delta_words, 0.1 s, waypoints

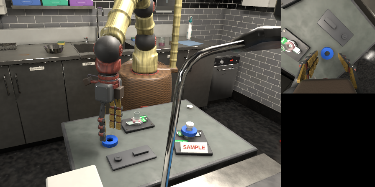R -97 428 644, -1 100 -4, -36 -4 -93, 76. Base. Camera 486, 1 41 91, 100 -3 0

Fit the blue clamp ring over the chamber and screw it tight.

R down 8 away 1 tipaway 2 ccw 3 B501500500
